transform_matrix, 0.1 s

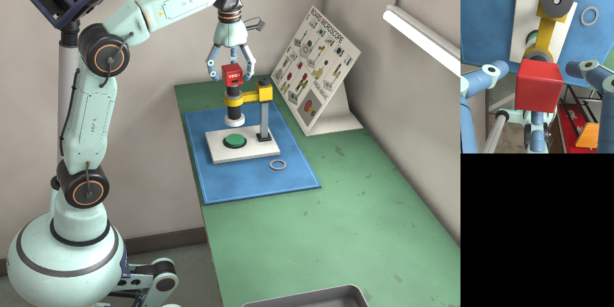R 422 85 256, 2 1 -100, -32 -95 -1, 76, tips 0 -46 146, 39 23 146, -40 23 146. Base. Camera 160 -1113 852, 16 80 -58, 97 -22 -3
matrix: 0.947 -0.322 0.015 0.422 -0.322 -0.947 0.007 0.085 0.012 -0.011 -1.000 0.256; gripper: 0.076; thumb: 0.000 -0.046 0.146; index: 0.039 0.023 0.146; middle: -0.040 0.023 0.146
base: 0.000 0.000 0.000

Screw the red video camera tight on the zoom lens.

matrix: 0.988 0.154 0.018 0.422 0.154 -0.988 0.011 0.085 0.020 -0.008 -1.000 0.255; index: 0.040 0.023 0.146
